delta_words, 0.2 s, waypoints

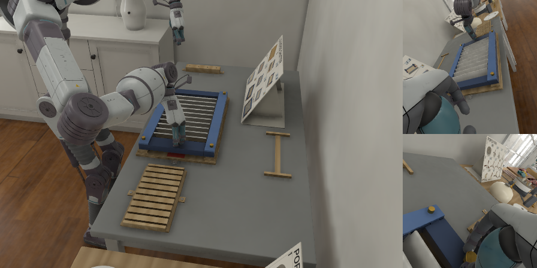R -88 860 1147, 1 100 1, 24 1 -97, 17, tips 22 39 153, 30 75 154, 6 77 154. L -121 744 1804, 1 100 0, -31 0 95, 11, tips 24 -36 133, 26 -81 135, 9 -54 92. Base. Camera 1736, 0 59 81, 100 0 0

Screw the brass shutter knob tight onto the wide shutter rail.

R left 1 tipnear 1 cw 6 tipleft 1 close 15t503517495i499489497m500496498 L left 1 open 1t500500501i500499500m500500500 B500500500
